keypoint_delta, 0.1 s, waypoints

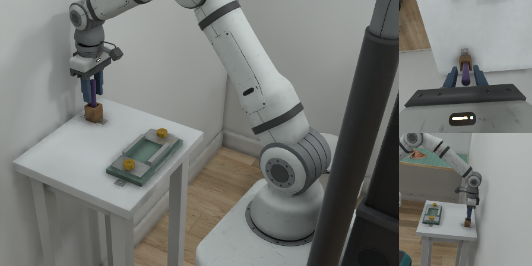R -244 723 1202, 0 100 0, -46 0 -89, 38. Base. Camera 803, 3 57 82, 100 -5 0

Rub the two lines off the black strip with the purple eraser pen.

R500487500501501504498501496 B500500500
